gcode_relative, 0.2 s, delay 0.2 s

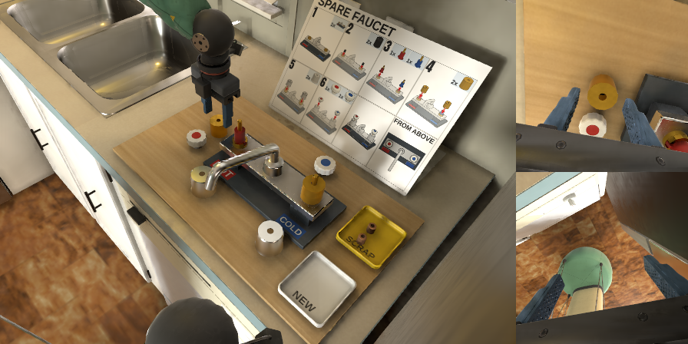R 468 -275 981, 0 0 -100, 0 -100 0, 110. L 752 232 979, 0 0 -100, 23 -97 0, 60. Base. Camera 451 -398 1575, 37 54 -75, 85 -53 3

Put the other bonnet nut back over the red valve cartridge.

T2 G91 G1 X0.2 Y0.7 Z-11.5
